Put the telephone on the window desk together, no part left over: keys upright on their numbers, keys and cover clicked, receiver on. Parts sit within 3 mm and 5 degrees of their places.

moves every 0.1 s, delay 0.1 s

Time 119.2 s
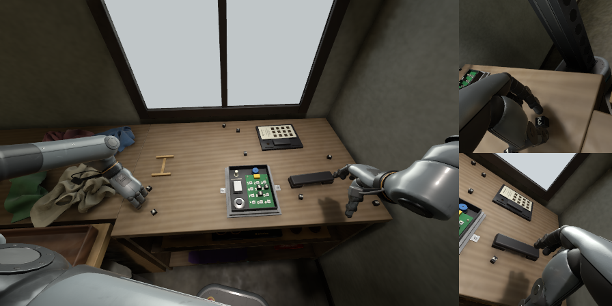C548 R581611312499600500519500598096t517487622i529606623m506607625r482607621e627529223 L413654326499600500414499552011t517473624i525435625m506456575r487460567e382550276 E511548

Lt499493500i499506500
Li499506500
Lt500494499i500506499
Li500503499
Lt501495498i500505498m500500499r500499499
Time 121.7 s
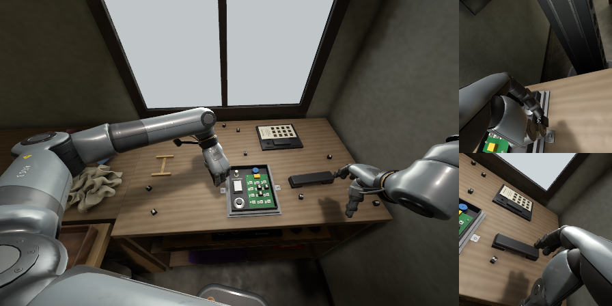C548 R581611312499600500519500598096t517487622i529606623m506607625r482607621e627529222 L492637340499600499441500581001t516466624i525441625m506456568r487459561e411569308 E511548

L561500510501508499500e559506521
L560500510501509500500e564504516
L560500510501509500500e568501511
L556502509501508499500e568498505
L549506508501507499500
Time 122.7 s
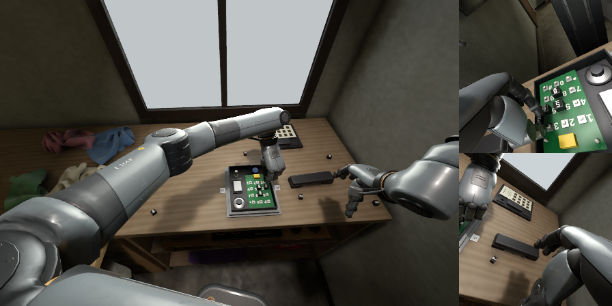C548 R581611312499600500519500598096t517487622i529606623m506607625r482607621e627529222 L537644347500600499461501592001t516466624i525441625m506456568r487459561e468573316 E511548

hold
hold
hold
L499502501501501500500
L499505501502501500500
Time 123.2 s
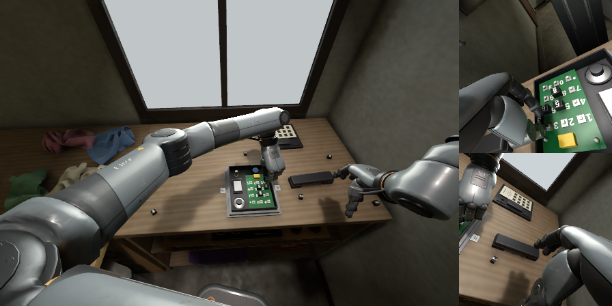C548 R581611312499600500519500598096t517487622i529606623m506607625r482607621e627529222 L537644348500600500461500592001t516466624i525441625m506456568r487459561e468573316 E511548

L499505500
L500505500
L500504500
L500504500
hold
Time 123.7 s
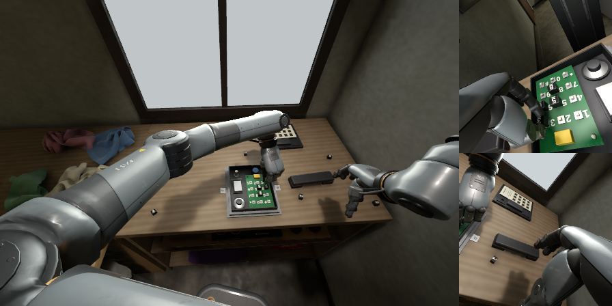C548 R581611312499600500519500598096t517487622i529606623m506607625r482607621e627529222 L536647348500600501461499592001t516466624i525441625m506456568r487459561e468574315 E511548

hold
hold
Lt501497499i500502499
L500499500t500499500i500499500
Lt500501500
L500497501t500502500i500498500
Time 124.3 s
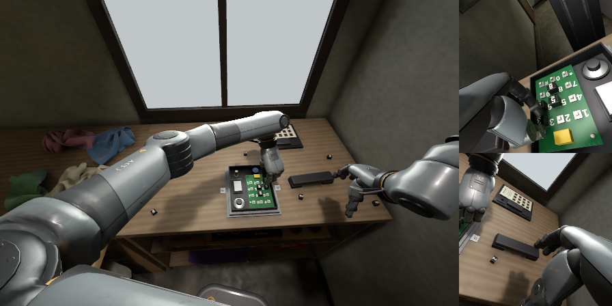C548 R581611312499600500519500598096t517487622i529606623m506607625r482607621e627529222 L536647348500600501461499592003t516467624i525440625m506456568r487459561e468574315 E511548

L500492501t500502500i500498500
L500487500t500503500i500497500
L500491500i500498500m500500502r500500502
Lm500500504r500501504
Lm500500505r500501504
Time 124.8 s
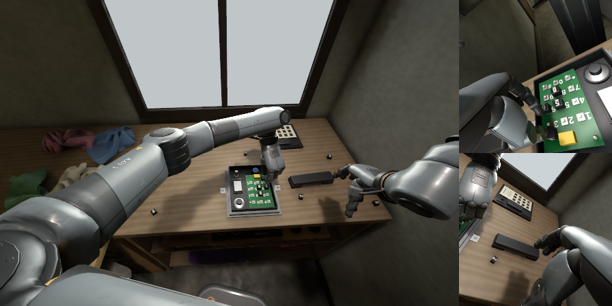C548 R581611312499600500519500598096t517487622i529606623m506607625r482607621e627529222 L537643348500600501461499592008t516471624i525437625m506456570r487459563e467573316 E511548

Lt501500500m500500505r500500503
Lr500500502
Lr500500502e500494502
Le502489504
Le502488504
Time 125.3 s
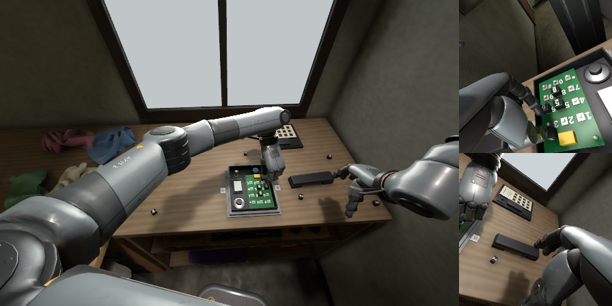C548 R581611312499600500519500598096t517487622i529606623m506607625r482607621e627529222 L537643348500600501461499592008t517471624i525437625m506456574r487460567e467570317 E511548

L498503506500501500500
L497506513
L498508512
L499509507
L499507504
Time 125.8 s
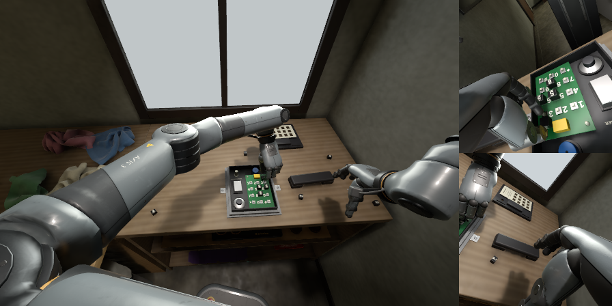C548 R581611312499600500519501598096t517487622i529606623m506607625r482607621e627529222 L535646353500600501462499592008t517471624i525437625m506456574r487460567e475570314 E511548

L500502505
L500500506
L500500506
L502498506501500500500e513502492
L500498504e504507494
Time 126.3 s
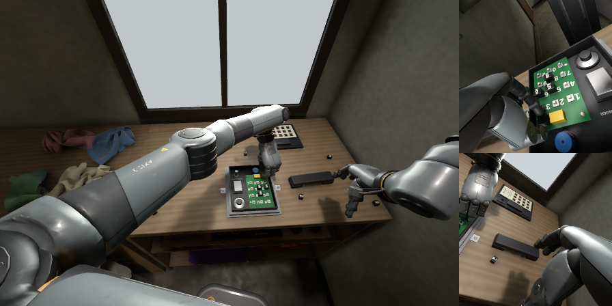C548 R581611312499600500519500598096t517487622i529606623m506607625r482607621e627529222 L536646355500600501462499593008t517471624i525437625m506456574r487460567e484569311 E511548

L497498502e494510499
L498498498e486508504
L499498497
hold
hold
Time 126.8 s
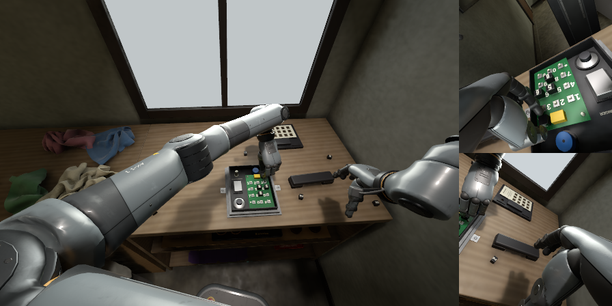C548 R581611312499600500519500598096t517487622i529606623m506607625r482607621e627529222 L535646355500600502462498593008t517471624i525437625m506456574r487460567e479573311 E511548

L501500500499500500500
hold
hold
L499500499500500494500
L497501499500501487500
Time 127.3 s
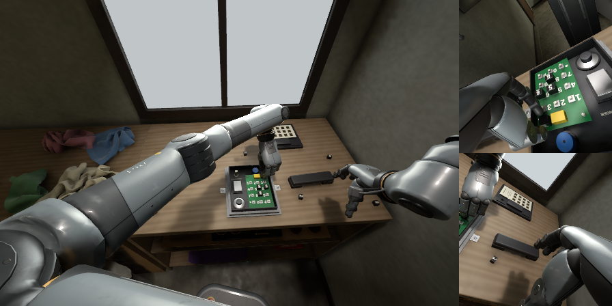C548 R581611312499600500519500598096t517487622i529606623m506607625r482607621e627529222 L535646355501600501462499593008t517471624i525437625m506456574r487460567e481572311 E511548

L495502499500501484500
L496501499500501484500
L497501498500501485500
L498501498500501486500
L499503500500501491500
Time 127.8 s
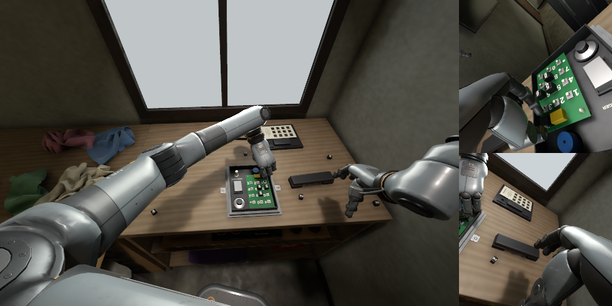C548 R581611312499600500519500598096t517487622i529606623m506607625r482607621e627529222 L535647354528596502465509593008t517471624i525437625m506456574r487460567e463582313 E511548

L500504501
L500504502
L500502504
hold
L500499501
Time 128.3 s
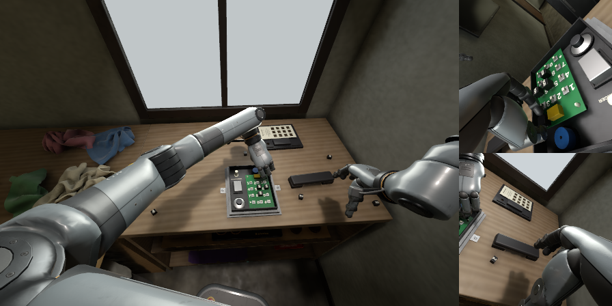C548 R581611312499600500519500598096t517487622i529606623m506607625r482607621e627529222 L535648356533594501466511593008t517471624i525437625m506456574r487460567e462583312 E511548

L499499499
L499499498
L500500498
hold
hold
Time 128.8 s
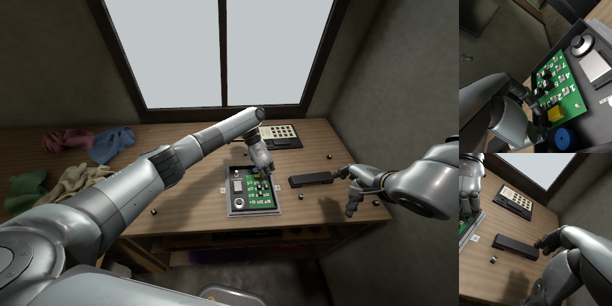C548 R581611312499600500519500598096t517487622i529606623m506607625r482607621e627529222 L535648355533594501466511593008t517471624i525437625m506456574r487460567e461583312 E511548

hold
L500502500500501500500
L500504500500502500500
L501505500500502500500
L501505500
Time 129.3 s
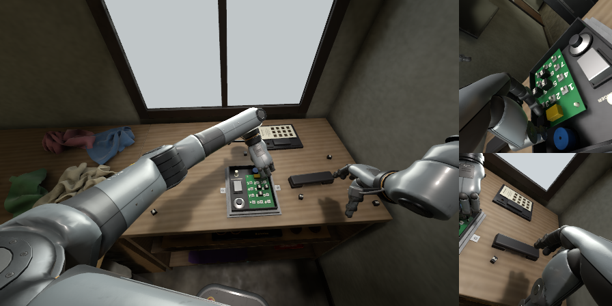C548 R581611312499600500519500598096t517487622i529606623m506607625r482607621e627529222 L535649355533594501468511594008t517471624i525437625m506456574r487460567e463583312 E511548

hold
L499501500
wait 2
Lt500494500i500504500
hold
Lt500494500i500505500
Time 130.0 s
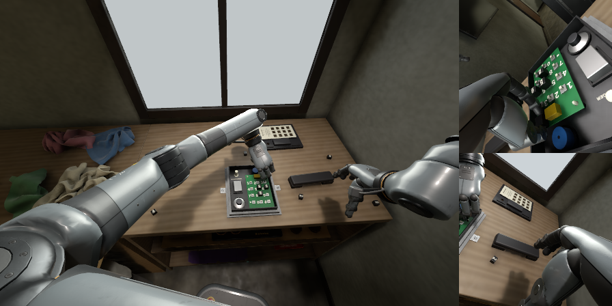C548 R581611312499600500519500598096t517487622i529606623m506607625r482607621e627529222 L535650355533594500468511594006t517470624i525437625m506456574r487460567e464583312 E511548

Lt500498499i500502499
Lt501494498i500506498m500500499r500500498
Lt501493497i499507497m500500497r500500497
Lt501493498
L500499501m500500497r500500497
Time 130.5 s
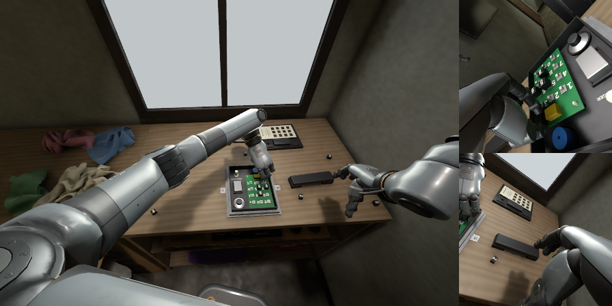C548 R581611312499600500519500598096t517487622i529606623m506607625r482607621e627529222 L535650355533594500468511594002t517466623i525438625m506456573r487460565e464583312 E511548

L500492500m500500497r500500497
L500482500t502495499i500506499m500500497r500500497
L499474499t502497499i500504499m500500497r500499498
L498470499
L489475498499501500500t501496499e480495505
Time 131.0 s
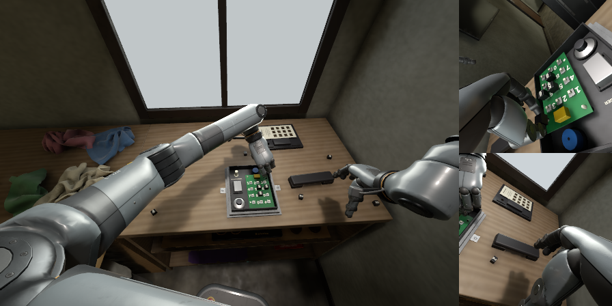C548 R581611312499600500519501598096t517487622i529606623m506607625r482607621e627529222 L535641355533594501468511594003t517466623i525439625m506456568r487459561e458582313 E511548

L473486497499503500500m500500501
L460495496499505500500
L455498495499506500500
L454499495500505500500t501495499i500505499
L454500494500505500500t501494499m500500499
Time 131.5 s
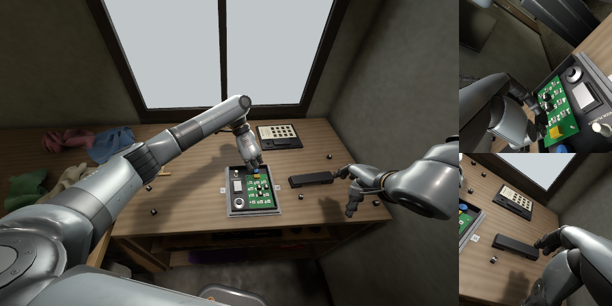C548 R581611312499600500519501598096t517487622i529606623m506607625r482607621e627529222 L520636353533594498474511596003t517467623i525439625m506456569r487459560e444583313 E511548

L455500494499506500500t501493498i500506498m500500498r500499499
L455500494499506500500i499507498
L454501495499505500500m500500498r500499498e469496492
L454501495499505501500e470492492
L456502495499506501500e472487494
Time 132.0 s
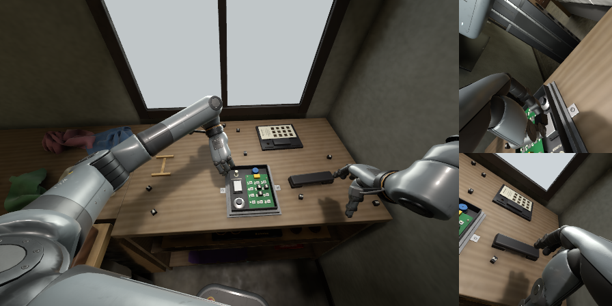C548 R581611312499600500519501598096t517487622i529606623m506607625r482607621e627529222 L492636349533594495484511598002t516466623i525439625m506456566r487458559e422583307 E511548

L460504495500505500500e475488494
L470510496500504500500
L484518498t502495499i500506498
L494523499t502496500i500504499m500500501r500501501
L499525500m500500502r500501502
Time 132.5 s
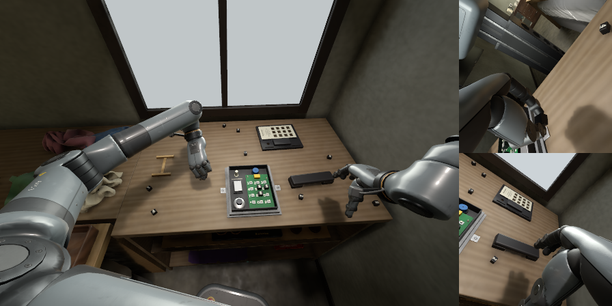C548 R581611312499600500519500598096t517487622i529606623m506607625r482607621e628529222 L477641347533594492491511599002t517466623i525439625m506456566r487458558e416582305 E511548

L500525500t501495499
L500523500
L500517500
L500508500
hold
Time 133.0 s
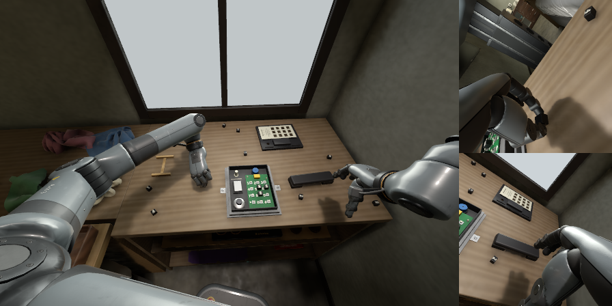C548 R581611312499600500519500598096t517487622i529606623m506607625r482607621e627529222 L476653347532594492491511599003t517466624i525439625m506456568r487459560e419586304 E511548

hold
L500503500500500499500
L500506500499500497500
L500507500499500495500
L500506500499500495500
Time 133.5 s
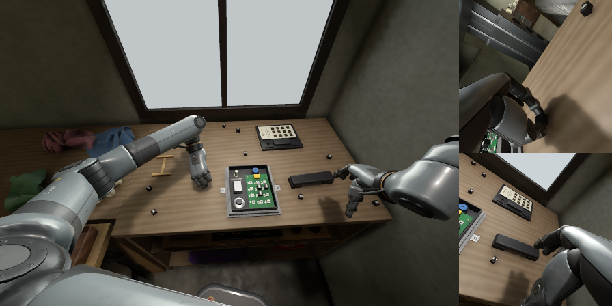C548 R581611312499600500519500598096t517487622i529606623m506607625r482607621e627529222 L476655347535593492491512599003t517466624i525439625m506456568r487459560e419586304 E511548

hold
L500501500
hold
hold
Lt501498499i500503499
Lt500501500i500501500
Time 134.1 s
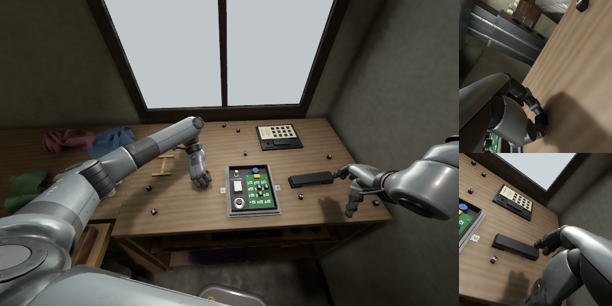C548 R581611312499600500519500598096t517487622i529606623m506607625r482607621e627529222 L476655347538592491492513599002t516466624i525438625m506456568r487459560e420587304 E511548

Li500499500
L500501500t500502500i500498500
Lt500503500i500498500
Lt500504500i500497499
Lt500509501i500495500m500500503r500501502
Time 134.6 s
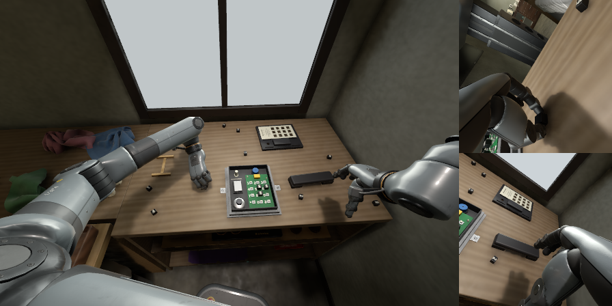C548 R581611312499600500519500598096t517487622i529606623m506607625r482607621e627529222 L476656347538592491492513599005t516467623i525436625m506456568r487459560e420587304 E511548

Lt501510501m500500505r500501504
Lt501510501i500499500m500500505r500501505
Lt502509501m500500504r500500504
L497496501
L493486502t502506500i500501500
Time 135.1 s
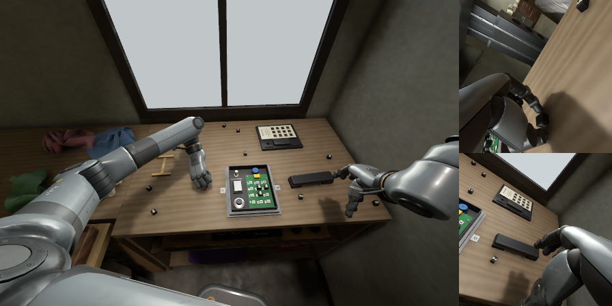C548 R581611312499600500519500598096t517487622i529606623m506607625r482607621e627529223 L476655347538592491492513599016t517477624i525433625m506456574r487460566e419587304 E511548

L491478503t500500499m500500501r500500501
L490476502t499496500
L493482501e491490501
L496491501t500497500
Lt500498500
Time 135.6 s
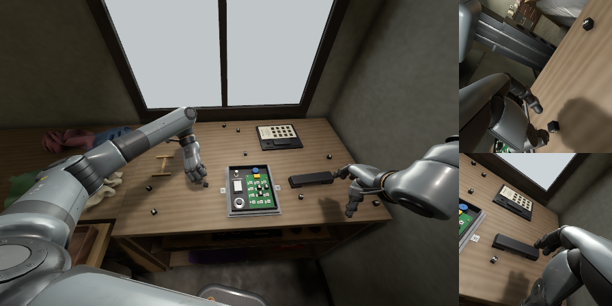C548 R581611312499600500519500598096t517487622i529606623m506607625r482607621e627529223 L472645348538592491492513599014t517475624i525433625m506456575r487460567e415583304 E511548

hold
hold
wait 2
L501500499
hold
hold
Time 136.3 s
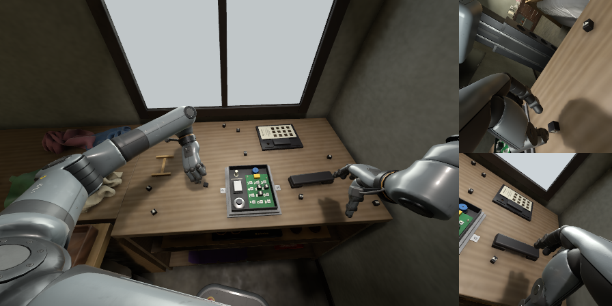C548 R581611312499600500519500598096t517487622i529606623m506607625r482607621e627529222 L472645348538592491492513599013t517474624i525434625m506456575r487460567e415582304 E511548

hold
L502500502493489504500
L504500505487478509500
L504500507484473511500
L504500507484472511500
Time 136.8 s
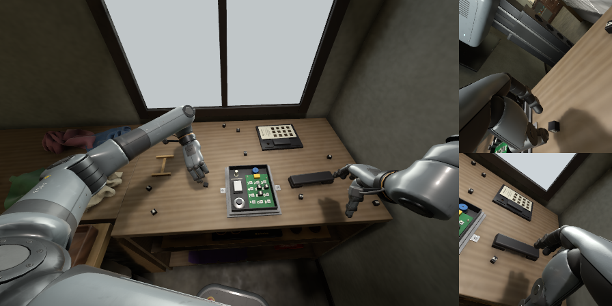C548 R581611312499600500519500598096t517487622i529606623m506607625r482607621e627529222 L473645349533594487470524592013t517474624i525434625m506456575r487460567e416583304 E511548

L505501507484473512500
L505501507484473514500
L505500507484473516500
L505500507485474517500e500495503
L505500507486476519500
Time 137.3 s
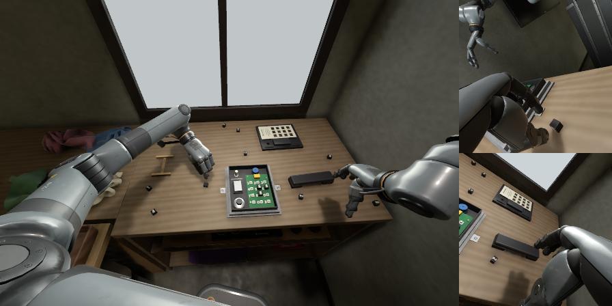C548 R581611312499600500519500598096t517487622i529606623m506607625r482607621e627529222 L475646353518594471423532554013t517474624i525434625m506456575r487460567e419584306 E511548

L505500508486477521500
L506501507487478522500
L506502507487479523500
L505504505486480524500
L504506503487481524500
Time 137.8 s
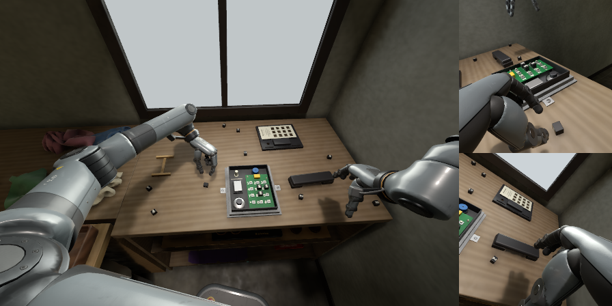C548 R581611312499600500519500598096t517487622i529606623m506607625r482607621e627529222 L477646356497586449401504511013t517474624i525434625m506456575r487460567e422580309 E511548

L502512497490485519500
L500516492493490512500
L499511493497495506500
hold
hold
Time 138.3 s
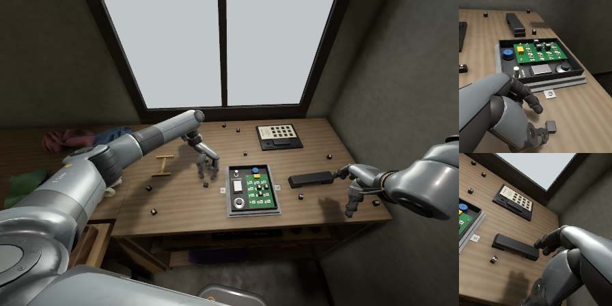C548 R581611312499600500519500598096t517487622i529606623m506607625r482607621e627529222 L478651354488576436403479492013t517474624i525434625m506456575r487460567e425581310 E511548

L500500500500500500500
L499501499
L498505495501500500500
L498509491502500499500
L498511490e492502495
L498511491e495501497
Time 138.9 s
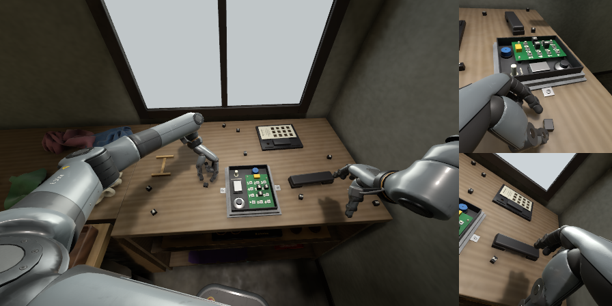C548 R581611312499600500519500598096t517487622i529606623m506607625r482607621e627529222 L477654351489577437402480492013t517474624i525434625m506456575r487460567e422582308 E511548

L499506495
L500502498
hold
hold
Lt500495500i500505500
hold
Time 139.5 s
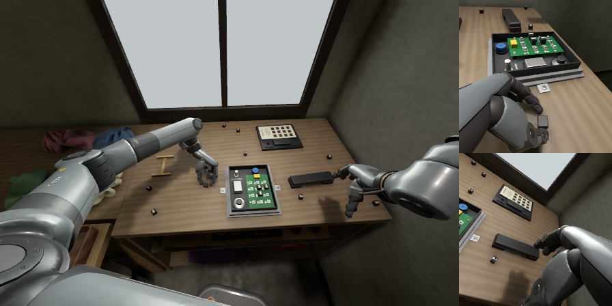C548 R581611312499600500519500598096t517487622i529606623m506607625r482607621e627529222 L477657349489577438402480492012t517474624i525434625m506456575r487460567e421582307 E511548

Lt500495500i500505500
Lt500495500i500505500
Lt500497499i500503499
Lt501494498i500506498m500500497r500500498
Lt501495498r500500497
L500498500m500500497
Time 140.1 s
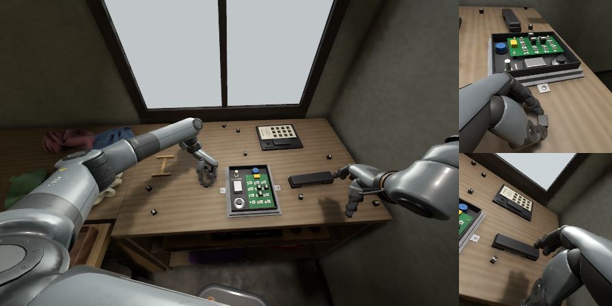C548 R581611312499600500519500598096t517487622i529606623m506607625r482607621e627529222 L477657349489577438402480492005t517469624i525439625m506456573r487460566e421582307 E511548

L500491500502500500500m500500497r500500497
L500481500504500499500m500500497
L499479498509500498500r500499498
L498486496518500497500
L498493494524500496500
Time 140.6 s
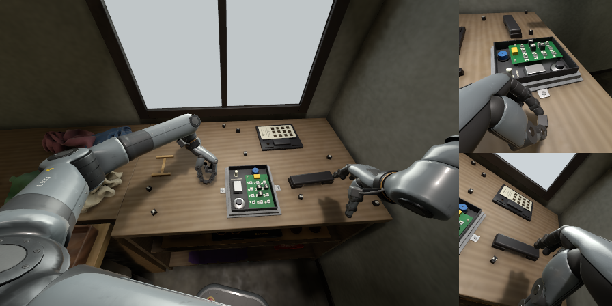C548 R581611312499600500519501598096t517487622i529606623m506607625r482607621e627529222 L477650349490584446402482490005t517469623i525439625m506456569r487459562e410578303 E511548

L499497493525499496500
L499498494525499495500
L499499494525500495500
L499500494525500495500e474488475
L499500494525500495500
